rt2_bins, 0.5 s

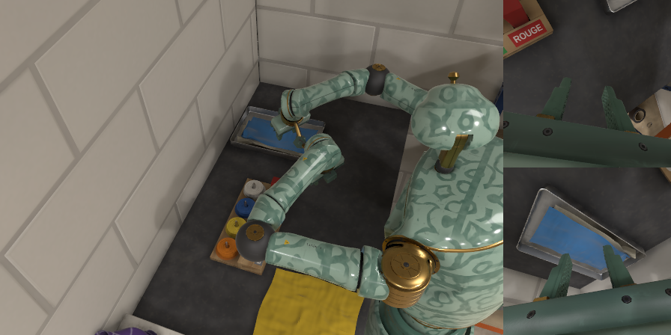R 594 -140 941, 28 -26 -92, 49 87 -9, 44. L 412 -38 942, 11 -37 -92, -48 -83 27, 44. Base. Camera 91 748 1987, 38 -52 -77, -84 -54 -5

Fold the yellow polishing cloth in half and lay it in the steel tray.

0 77 141 129 135 128 65 146 110 180 129 149 124 63 146 128 128 128
